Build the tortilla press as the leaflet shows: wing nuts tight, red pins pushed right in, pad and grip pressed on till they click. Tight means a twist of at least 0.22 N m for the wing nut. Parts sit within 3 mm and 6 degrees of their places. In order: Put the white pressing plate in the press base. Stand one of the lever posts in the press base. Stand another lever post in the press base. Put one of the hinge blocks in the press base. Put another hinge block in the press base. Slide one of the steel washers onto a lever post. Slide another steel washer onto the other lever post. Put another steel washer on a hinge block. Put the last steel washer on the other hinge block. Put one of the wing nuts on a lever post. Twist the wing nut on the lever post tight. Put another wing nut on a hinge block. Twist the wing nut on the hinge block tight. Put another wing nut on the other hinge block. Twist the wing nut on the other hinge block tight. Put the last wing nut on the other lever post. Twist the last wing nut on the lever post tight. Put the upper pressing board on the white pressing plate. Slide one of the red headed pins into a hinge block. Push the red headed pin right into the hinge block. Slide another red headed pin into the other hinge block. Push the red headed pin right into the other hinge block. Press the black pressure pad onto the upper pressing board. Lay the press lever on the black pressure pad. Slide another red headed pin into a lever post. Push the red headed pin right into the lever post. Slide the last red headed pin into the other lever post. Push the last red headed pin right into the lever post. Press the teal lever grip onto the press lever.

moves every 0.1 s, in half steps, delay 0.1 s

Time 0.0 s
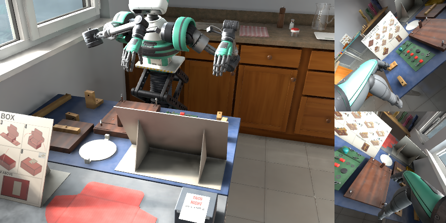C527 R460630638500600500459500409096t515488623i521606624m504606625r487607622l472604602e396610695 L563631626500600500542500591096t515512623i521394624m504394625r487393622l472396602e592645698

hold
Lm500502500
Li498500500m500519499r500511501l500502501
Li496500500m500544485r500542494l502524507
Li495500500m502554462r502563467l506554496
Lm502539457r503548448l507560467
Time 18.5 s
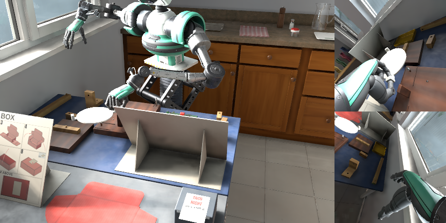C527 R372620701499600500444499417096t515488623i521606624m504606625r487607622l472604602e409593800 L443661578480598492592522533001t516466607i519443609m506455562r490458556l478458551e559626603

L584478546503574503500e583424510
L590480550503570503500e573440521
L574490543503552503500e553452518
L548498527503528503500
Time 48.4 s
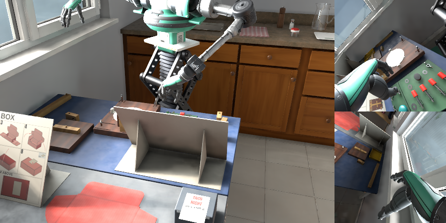C527 R372591701499600500444499417096t515488623i521606624m504606625r487607622l472604602e411553802 L508652584492600503593508464039t515480624i524426625m506426625r490460566l479461559e586558614

L624504479500502494500e521462524
L620504472500502494500
L617502467499504496500
L617502460499504496500
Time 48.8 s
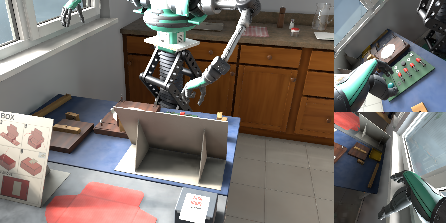C527 R372591701499600500444499417096t515488623i521606624m504606625r487607622l472604602e411553802 L534653579495600503592505462039t515480624i524426625m506426625r490460566l479461559e590551619

L613506455499502496500
L608518451499502496500
L595530452498502495500
L565540465
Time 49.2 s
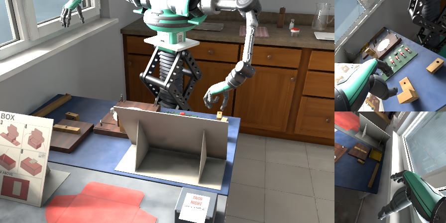C527 R372591701499600500444499417096t515488623i521606624m504606625r487607622l472604602e411553802 L557657568498600502592503460039t515480624i524426625m506426625r490460566l479461559e589555617

L536544481
L513534492
L503518499
L500506500499500497500
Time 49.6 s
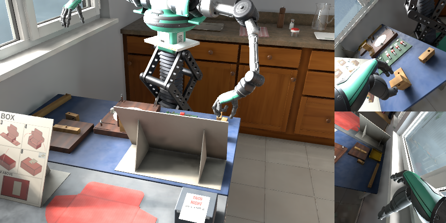C527 R372591701499600500444499417096t515488623i521606624m504606625r487607622l472604602e411553802 L562664566498600502592502460039t515480624i524426625m506426625r490460566l479461559e587562614

hold
hold
hold
hold
L497514503500498500500
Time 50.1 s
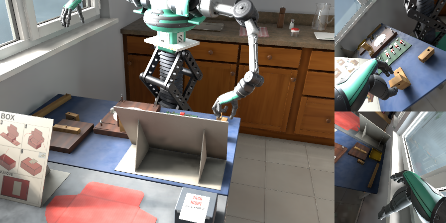C527 R372591701499600500444499417096t515488623i521606624m504606625r487607622l472604602e411553802 L562664566499600501592501460039t515480624i524426625m506426625r490460566l479461559e587562614

L495530507
L496536505502498501500
L499532502
L500522500
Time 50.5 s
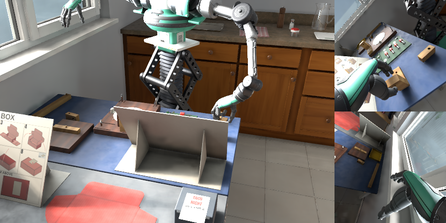C527 R372591701499600500444499417096t515488623i521606624m504606625r487607622l472604602e411553802 L561671567499600502592502462039t515480624i524426625m506426625r490460566l479461559e585566613

L500512500
hold
hold
L500500500t500496500i499503500m500502500
Lt500494500i499505500m500504500
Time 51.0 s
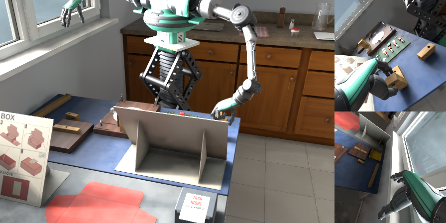C527 R372591701499600500444499417096t515488623i521606624m504606625r487607622l472604602e411553802 L561672567499600502592502462038t515480624i524427625m506426625r490460566l479461559e584567613

Li500505500m500504500
Lt500495500i500505500m500504500
Lt500496500i500505500m500504500
Lt500496500i500505500m500504500
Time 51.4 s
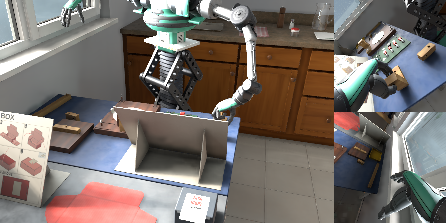C527 R372591701499600500444499417096t515488623i521606624m504606625r487607622l472604602e411553802 L561672567499600502592502462026t515473624i524433625m506432625r490460566l479461559e584567613

Lt500496500i500505500m500504500
Lt500501500i500501500m500504500
Lm500505500
Lt500493499i500504499m500501500
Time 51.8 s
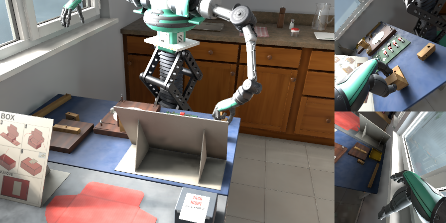C527 R372591701499600500444499417096t515488623i521606624m504606625r487607622l472604602e411553802 L561672567499600502592502462022t515473625i524436626m506436625r490460566l479461559e584567613

Lt501482495i499509498m500504498r500500498l500500498
Lt502473491i498513496m499508496r500500497
Lt503473490i498514495m499511495r500500497l501500497
Li498515495m499511495r500500497
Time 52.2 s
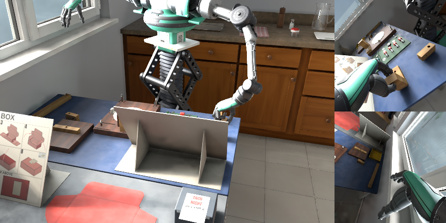C527 R372591701499600500444499417096t515488623i521606624m504606625r487607622l472604602e411553802 L561672567499600502592502462018t515470624i524437626m506437625r490460563l479461558e584567613

Lr500500497l501499498
Lr500500497l500500498
Lr500500497l500500498
hold
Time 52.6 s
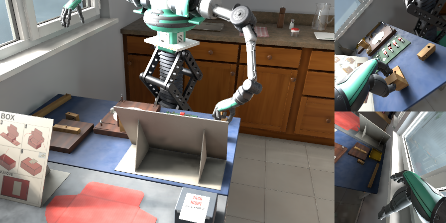C527 R372591701499600500444499417096t515488623i521606624m504606625r487607622l472604602e411553802 L561672567499600502592502462017t515470624i524437626m506437625r490460560l479460555e584568613

Lr500499497l500499498
L500486500
L497460501
L483432500r500499499l500499499
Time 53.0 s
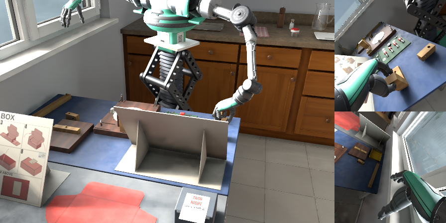C527 R372591701499600500444499417096t515488623i521606624m504606625r487607622l472604602e411553802 L561670567499600502592502462017t515469624i524437626m506437625r490459557l479460552e585565614

L461410503
L432408506500498500500
L406422510r499499499l500499499
L390442511500498500500
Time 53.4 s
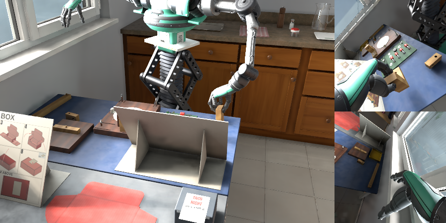C527 R372591701499600500444499417096t515488623i521606624m504606625r487607622l472604602e411553802 L551653567499600501593501462017t515469624i525437626m506437625r490458557l478459551e589553618

L382458510500498500500
L378468509502498501500
L378474511501496503500
L377476512
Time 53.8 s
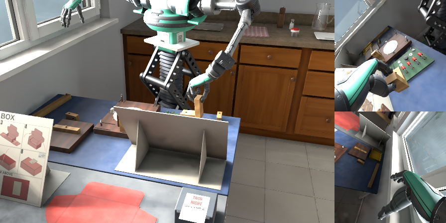C527 R372591701499600500444499417096t515488623i521606624m504606625r487607622l472604602e411553802 L525644570500600502593501463017t515469624i525437626m506437625r490457556l478458551e588555616

L377476512500498500500i497516494r500499500
L375476512500496500500
L376476510
L378476511499498502500
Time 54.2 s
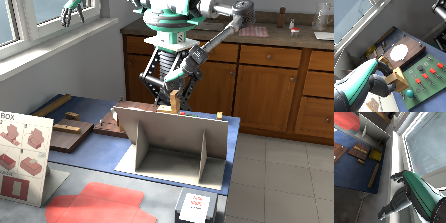C527 R372591701499600500444499417096t515488623i521606624m504606625r487607622l472604602e411553802 L499639572500600502594500465017t515469624i524437626m506437625r490457556l478458551e580567610

L378476511499496502500
L377474512
L377474512
L377478512499496502500
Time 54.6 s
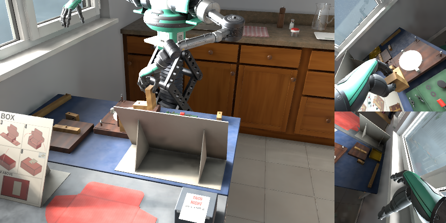C527 R372591701499600500444499417096t515488623i521606624m504606625r487607622l472604602e411553802 L473634574500600502594501467017t515469624i524437626m506437625r490457556l478458551e565580603

L375484512e402528477
L378496511
L382514510497498501500
L401544510t505476491
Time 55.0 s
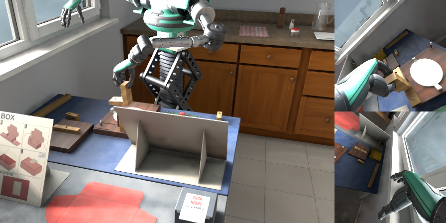C527 R372591701499600500444499417096t515488623i521606624m504606625r487607622l472604602e411553802 L446632577500600502595501468017t515469624i524437626m506437625r490457556l478458551e542586599

L432572508
L463584504499498502500
L487576500
L502556501
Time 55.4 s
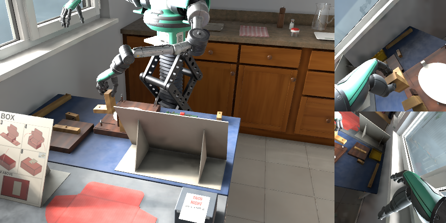C527 R372591701499600500444499417096t515488623i521606624m504606625r487607622l472604602e411553802 L432646578500600502595501470017t516469624i524437626m506437625r490457556l478458551e531592602

L504534499
L503516499
hold
L502500501
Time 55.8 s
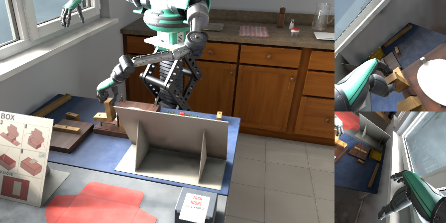C527 R372591701499600500444499417096t515488623i521606624m504606625r487607622l472604602e411553802 L433652578499600501595502470017t516469624i524437626m506437625r490457556l478458551e530594603

hold
hold
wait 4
L502500501
hold
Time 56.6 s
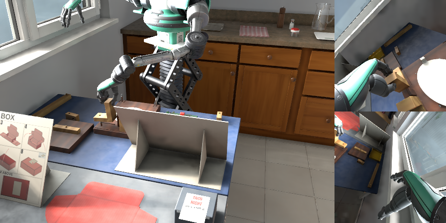C527 R372591701499600500444499417096t515488623i521606624m504606625r487607622l472604602e411553802 L433652578499600501595501470017t516469624i524437626m506437625r490457556l478458551e531594603

hold
hold
L502500501501500503500
L506502500502500507500
L511504498503502510500t503476492i497517494
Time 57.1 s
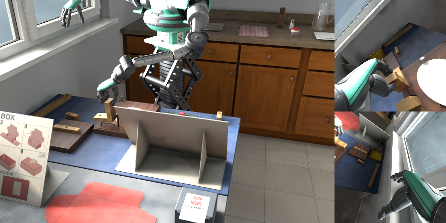C527 R372591701499600500444499417096t515488623i521606624m504606625r487607622l472604602e411553802 L433653578498600502595503470017t516469624i524437626m506437625r490457556l478458551e532595603

L512502496504502512500
L510504497505502510500
L504508499
L500510500
